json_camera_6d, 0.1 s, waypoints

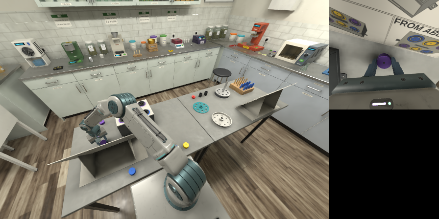R -460 243 818, 0 71 71, -72 49 -49, 40. Base. Camera 1623, 0 -71 -71
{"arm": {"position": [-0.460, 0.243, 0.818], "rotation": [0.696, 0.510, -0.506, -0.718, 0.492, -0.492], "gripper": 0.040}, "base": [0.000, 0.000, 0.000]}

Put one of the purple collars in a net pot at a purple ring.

{"arm": {"position": [-0.460, 0.217, 0.793], "rotation": [0.696, 0.516, -0.498, -0.718, 0.495, -0.490], "gripper": 0.034}, "base": [0.000, 0.000, 0.000]}
